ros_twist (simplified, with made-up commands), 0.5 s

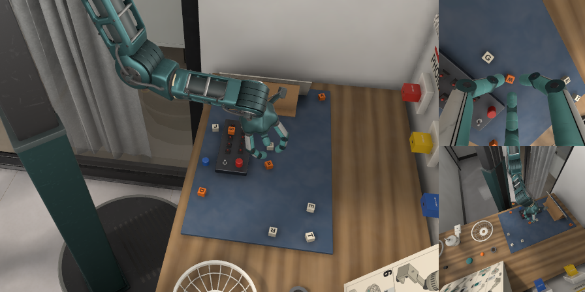R 377 -272 75, 24 -20 -95, -35 -93 11, 29, tips 0 -23 152, 20 11 153, -20 11 153. Base. Camera -122 -846 932, 34 57 -75, 85 -53 -1

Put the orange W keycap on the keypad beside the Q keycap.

twist: {linear: {x: -0.005, y: -0.018, z: -0.040}, angular: {x: 0.35, y: 0.40, z: 0.12}}
gripper: {position: 0.029}
thumb: {thumb_x: 0.000, thumb_y: 0.000, thumb_z: 0.000}
index: {index_x: 0.000, index_y: 0.000, index_z: 0.000}
middle: {middle_x: 0.000, middle_y: 0.000, middle_z: 0.000}
cmd_vel: {linear: {x: 0.000, y: 0.000}, angular: {z: 0.000}}
